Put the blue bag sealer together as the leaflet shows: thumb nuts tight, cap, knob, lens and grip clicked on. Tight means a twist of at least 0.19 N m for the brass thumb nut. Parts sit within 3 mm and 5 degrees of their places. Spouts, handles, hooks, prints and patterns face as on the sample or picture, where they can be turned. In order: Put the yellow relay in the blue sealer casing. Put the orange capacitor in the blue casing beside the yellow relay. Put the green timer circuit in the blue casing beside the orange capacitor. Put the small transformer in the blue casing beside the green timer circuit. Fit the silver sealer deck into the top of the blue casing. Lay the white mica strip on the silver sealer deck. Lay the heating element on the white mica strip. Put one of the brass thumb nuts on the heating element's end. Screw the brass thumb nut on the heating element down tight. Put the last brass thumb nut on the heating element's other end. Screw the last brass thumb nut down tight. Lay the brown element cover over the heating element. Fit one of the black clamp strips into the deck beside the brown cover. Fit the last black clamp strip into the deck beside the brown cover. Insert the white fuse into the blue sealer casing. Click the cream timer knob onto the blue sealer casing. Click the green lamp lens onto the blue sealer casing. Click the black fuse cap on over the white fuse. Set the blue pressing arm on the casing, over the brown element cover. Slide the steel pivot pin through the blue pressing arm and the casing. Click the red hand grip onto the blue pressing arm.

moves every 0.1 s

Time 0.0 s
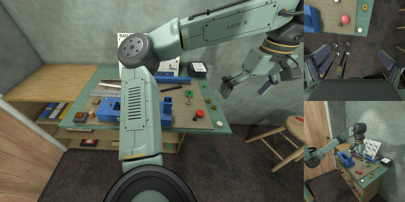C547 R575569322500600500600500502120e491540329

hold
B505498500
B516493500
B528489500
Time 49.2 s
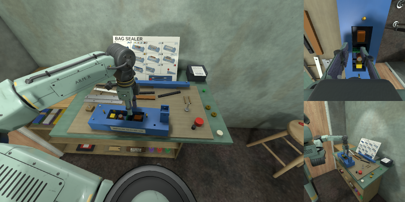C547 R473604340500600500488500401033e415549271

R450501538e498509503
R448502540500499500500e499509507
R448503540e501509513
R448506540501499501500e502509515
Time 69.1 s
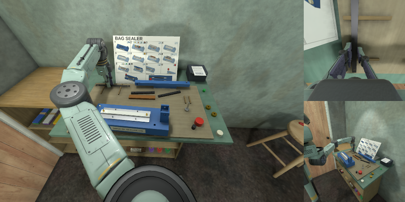C547 R431622405500600501494501400015e438567315

hold
hold
R500500500500500500495
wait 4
R501492498
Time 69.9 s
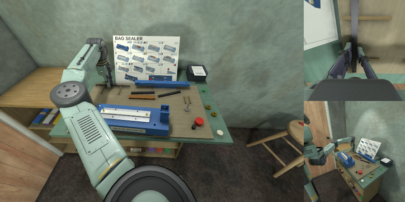C547 R431621405500600500494500400015e438567315

R503483494e496488495
R509479481e483483480
R516480466500501500500
R521481455
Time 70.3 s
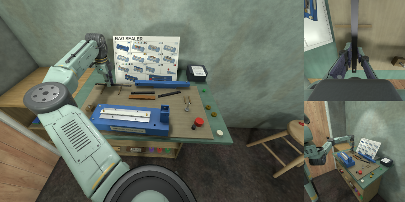C547 R436613395499600502493501400015e431562307

R524483449499501499500e472486457
R526484446498501499500e477485457
R526484446498501499500e481487459
R526483446499501499500e484488460
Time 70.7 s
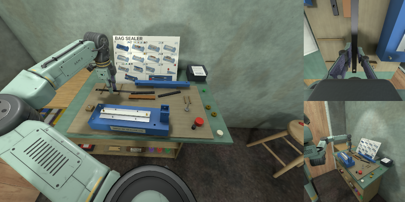C547 R446606372499600501491501400015e420555288

R526483446499501499500e487488462
R526483445e490488463
R525484447498502499500e493489465
R525487448e495491468
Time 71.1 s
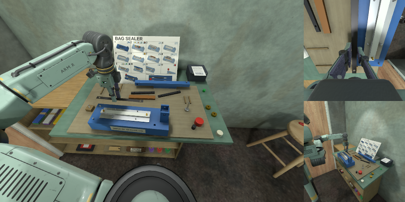C547 R457599349499600501489501401015e415550271

R523491453e495494469
R518499464e496498477
R511507477499501499500
R506510488
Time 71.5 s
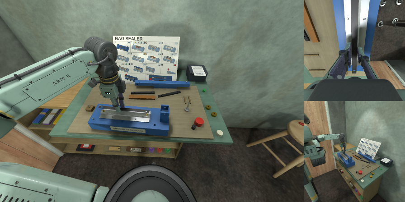C547 R463599335500600500488500401015e413549261

R502508496
R500504500
hold
R500500500
hold
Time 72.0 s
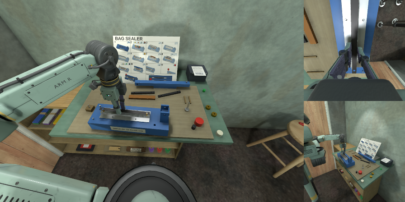C547 R464601334500600500488500401015e412550261

hold
R500501500
hold
R500503500
R500504500
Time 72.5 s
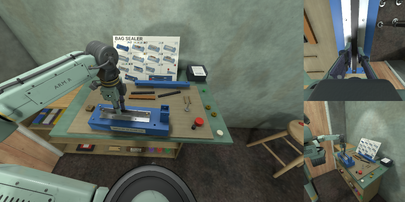C547 R464601334500600500488500401015e412551261

R500505500
R500505500
R500504500
hold
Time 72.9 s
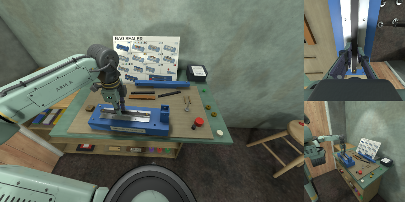C547 R464604334500600500488500401015e412552261

R500501500
hold
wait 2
R500500500500500500510
R500500500500500500507
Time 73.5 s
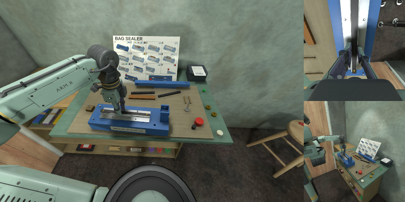C547 R464604334500600500488500401016e412552261

hold
hold
R502495501
R505486501e504490503
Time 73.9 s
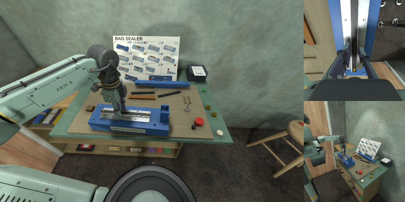C547 R464603335500600500488500401022e412552261

R515477503500501500517e507483509
R531470507500502500500e512478523
R546470510500502501500e517476535
R555475512500502501500e519489549
